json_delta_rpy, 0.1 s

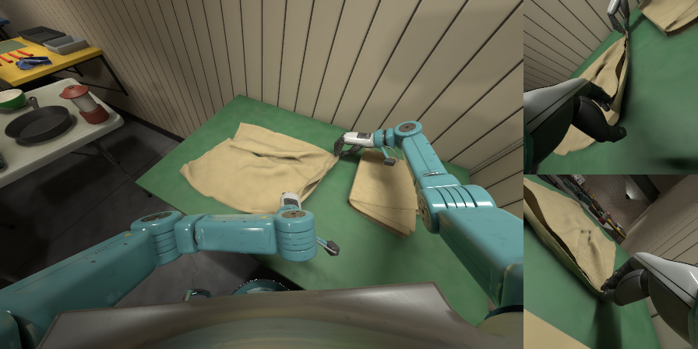R 597 -342 29, 17 26 -95, 53 79 31, 0, tips 15 38 125, 22 49 125, 5 48 126. L 334 -88 57, 3 9 -100, -98 20 -2, 45, tips 15 -17 125, 21 -75 125, 4 -78 125. Base. Head -4 54. Camera 141 -5 551, 58 -4 -81, -7 -100 0

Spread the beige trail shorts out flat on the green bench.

{"left": {"position": {"x": -2.6, "y": -2.9, "z": -6.0}, "rotation": {"roll": 1.0, "pitch": 1.2, "yaw": -0.2}, "grip": 0.46}}
